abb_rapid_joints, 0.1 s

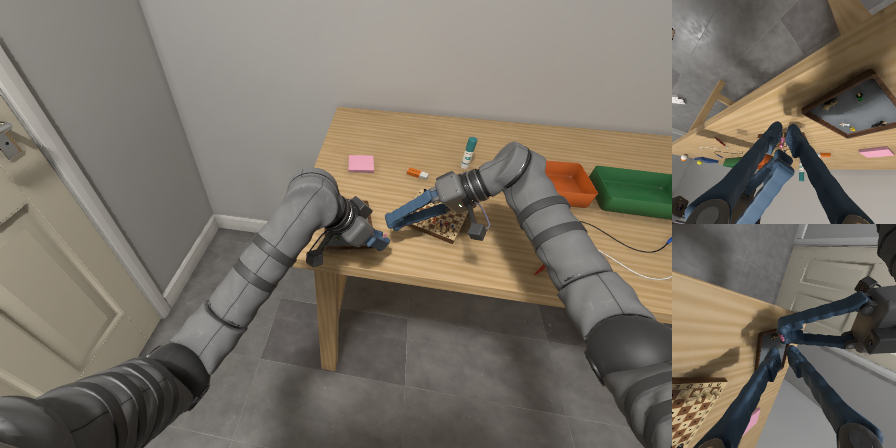R joints 54 11 -36 57 -126 100 140, 642 8 99, -8 78 -62, -51 50 70, 10. L joints 29 10 -25 101 63 -101 20, 609 34 68, 44 -44 -78, 71 71 0, 7. Camera 99 17 629, 68 15 -71, 21 -98 0
T_ROB_R: MoveAbsJ [53.7,11.5,-35.9,56.8,-126.3,100.4,140.1], vmax, fine, tool0;
T_ROB_R: g_MoveTo 10.0;
T_ROB_L: MoveAbsJ [28.5,9.6,-25.2,101.2,63.0,-101.4,20.0], vmax, fine, tool0;
T_ROB_L: g_MoveTo 7.1;

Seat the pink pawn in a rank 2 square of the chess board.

T_ROB_R: MoveAbsJ [53.4,11.2,-35.8,56.5,-126.1,100.4,140.1], vmax, fine, tool0;
T_ROB_L: g_MoveTo 8.2;
